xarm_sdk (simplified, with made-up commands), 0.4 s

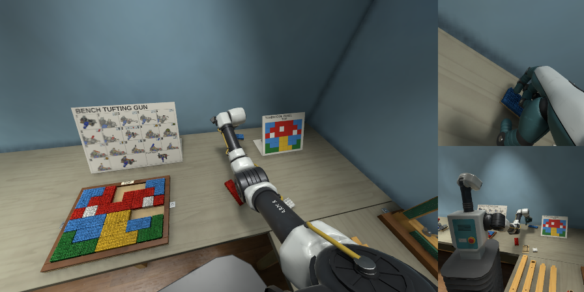R 695 -388 55, 0 0 -100, 95 -31 0, 30, tips 16 16 107, 16 77 108, 6 44 74, -10 40 66, -22 39 59. Base. Head -26 38. Camera 127 -43 600, 64 -34 -69, -43 -90 5
arm.set_servo_cartesian([694.6, -387.7, 54.7, 179.9, -0.1, 72.0])
arm.set_gripper_position(263)
arm.move_thumb(16.2, 15.9, 107.2)
arm.move_index(16.0, 77.4, 107.7)
arm.move_middle(6.2, 43.7, 73.9)
arm.move_ring(-9.8, 40.4, 65.7)
arm.move_little(-21.7, 39.4, 59.4)
base.move(0.0, 0.0, 0.0)
head.move(-25.8, 37.7)

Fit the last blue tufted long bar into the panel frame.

arm.set_servo_cartesian([695.0, -387.7, 54.8, 179.8, 0.0, 72.0])
arm.set_gripper_position(265)
arm.move_index(16.0, 77.7, 107.6)
arm.move_middle(6.3, 43.9, 74.0)
arm.move_ring(-9.8, 40.4, 65.4)
arm.move_little(-21.5, 39.4, 59.5)
base.move(39.7, -26.7, -3.0)
